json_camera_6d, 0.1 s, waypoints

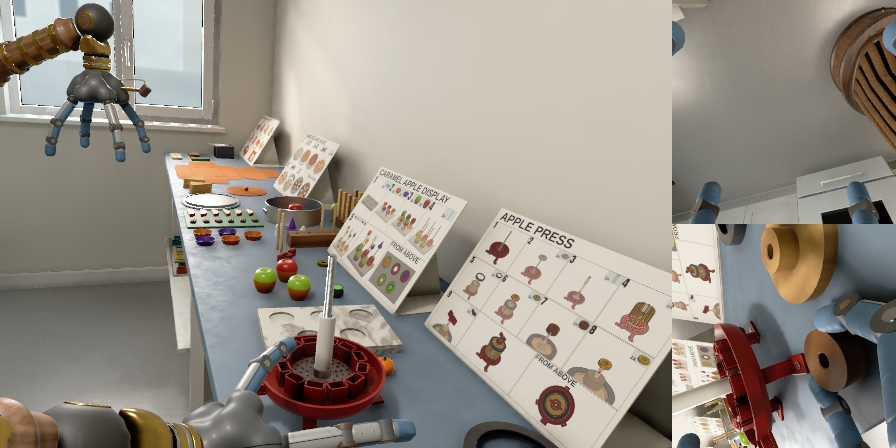R -33 281 557, 59 37 72, -79 44 42, 170, tips 0 -142 158, 47 0 179, 0 48 179, -140 0 161. L -569 -185 1140, -9 96 28, 72 25 -65, 195, tips 0 110 179, 110 0 179, 0 -110 179, -110 0 179. Base. Camera 479, 9 -96 -28
{"right": {"position": [-0.033, 0.281, 0.557], "rotation": [0.159, 0.819, -0.552, -0.794, 0.438, 0.421], "gripper": 0.170, "thumb": [0.000, -0.142, 0.158], "index": [0.047, 0.000, 0.179], "middle": [0.000, 0.048, 0.179], "ring": [-0.140, 0.000, 0.161]}, "left": {"position": [-0.569, -0.185, 1.140], "rotation": [0.693, -0.142, 0.707, 0.716, 0.254, -0.651], "gripper": 0.195, "thumb": [0.000, 0.110, 0.179], "index": [0.110, 0.000, 0.179], "middle": [0.000, -0.110, 0.179], "ring": [-0.110, 0.000, 0.179]}, "base": [0.000, 0.000, 0.000]}

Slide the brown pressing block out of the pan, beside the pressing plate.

{"right": {"position": [-0.033, 0.281, 0.557], "rotation": [0.164, 0.816, -0.555, -0.790, 0.445, 0.422], "gripper": 0.167, "thumb": [0.000, -0.142, 0.158], "index": [0.048, 0.002, 0.179], "middle": [0.001, 0.048, 0.179], "ring": [-0.139, 0.000, 0.161]}, "left": {"position": [-0.570, -0.185, 1.139], "rotation": [0.693, -0.142, 0.707, 0.715, 0.254, -0.651], "gripper": 0.195, "thumb": [0.000, 0.110, 0.179], "index": [0.110, 0.000, 0.179], "middle": [0.000, -0.110, 0.179], "ring": [-0.110, 0.000, 0.179]}, "base": [0.000, 0.000, 0.000]}
